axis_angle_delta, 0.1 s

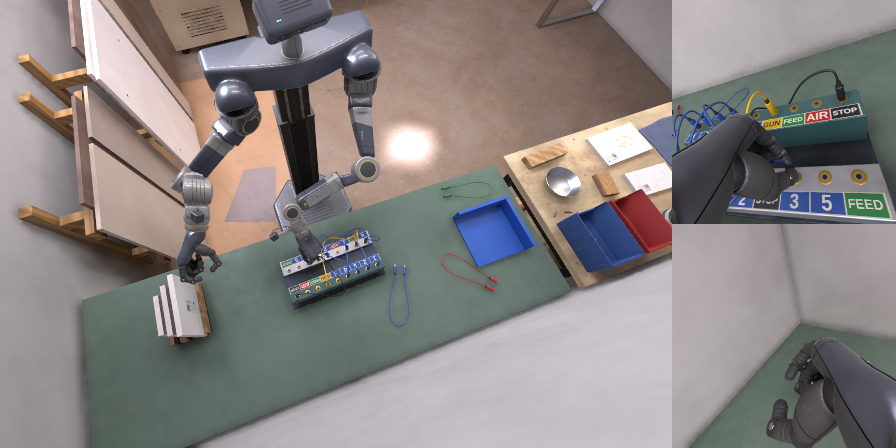R 553 -431 1279, 73 22 -64, 29 -96 0, 14, tips 17 26 106, 17 68 107, 7 43 74, -10 41 66, -21 39 60. L 519 -157 946, 18 -18 -97, -91 -41 -9, 0, tips 17 -39 124, 16 -57 125, 7 -45 63, -10 -43 56, -22 -41 51. Base. Camera 821 -166 2131, -32 13 -94, 35 94 1

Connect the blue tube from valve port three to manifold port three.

right position: 0.1 0.0 -0.1; rotation: 0.21 0.98 0.03 0.1; gripper: 1.5; thumb: 0.0 -0.1 0.0; index: 0.0 0.0 0.0; middle: 0.0 0.0 -0.1; little: 0.0 0.0 0.0
left position: -0.2 0.2 -1.4; rotation: 0.36 0.93 0.06 0.9; thumb: 0.0 -1.1 -0.4; index: 0.1 1.1 -0.3; middle: 0.0 0.0 0.0; ring: 0.0 0.0 0.0; little: 0.0 0.0 0.0
base: 0.0 0.0 0.0
